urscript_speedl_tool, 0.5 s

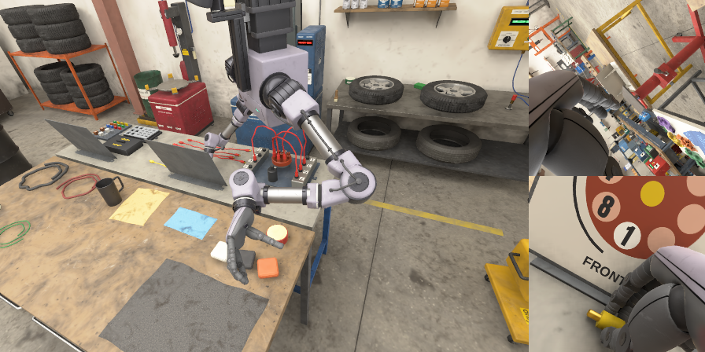R -408 1003 1328, 6 98 -19, -44 -14 -89, 11, tips 15 36 124, 22 62 126, 5 63 124, -11 40 60, -27 38 55. L -52 574 401, 63 18 -76, 77 -30 56, 96, tips 15 12 123, 26 -105 124, 5 -106 125, -16 -106 122, -40 -102 103. Base. Camera 1019, -5 61 79, 100 8 0

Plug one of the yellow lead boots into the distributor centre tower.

speedl(in_tool([0.022, 0.009, -0.092, -0.09, -0.08, -0.13]), a=5) # right
rq_move(255) # right
set_thumb([0.000, 0.000, 0.000]) # right
set_index([0.000, 0.000, 0.000]) # right
set_middle([0.000, 0.000, 0.000]) # right
set_ring([0.000, 0.003, -0.004]) # right
set_little([0.000, 0.003, -0.005]) # right
speedl(in_tool([0.000, 0.000, 0.000, 0.00, 0.00, 0.00]), a=5) # left
rq_move(0) # left
set_thumb([0.000, 0.000, 0.000]) # left
set_index([0.000, 0.000, 0.000]) # left
set_middle([0.000, 0.000, 0.000]) # left
set_ring([0.000, 0.000, 0.000]) # left
set_little([0.000, 0.000, 0.000]) # left
set_base([0.000, 0.000, 0.000])
